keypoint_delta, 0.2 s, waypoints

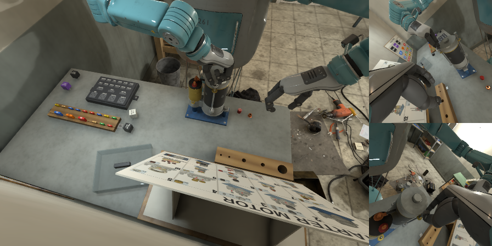R 83 415 403, 1 100 0, 100 -1 8, 0, tips 15 36 124, 16 59 125, 6 44 71. L 252 406 297, 0 100 0, 100 0 -2, 36, tips 15 -21 124, 24 -72 125, 6 -72 125. Base. Camera 668, -3 85 52, 100 4 0

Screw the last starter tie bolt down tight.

R499499501502500507500500490t502508497i501491497m500500498 L500500500505500500496500500t500500500i500500500m500500500 B500500500
